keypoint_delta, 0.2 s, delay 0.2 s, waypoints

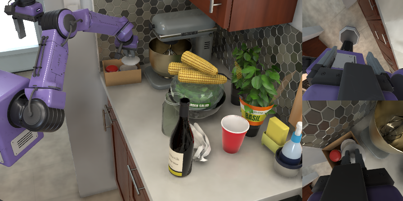R -93 747 1393, 10 83 54, 98 0 -19, 18. L -409 528 1101, 0 100 0, 90 0 -44, 94. Camera 903, 0 59 81, 100 0 0

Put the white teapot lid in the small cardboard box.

R489518538516498497480498505 L500500500
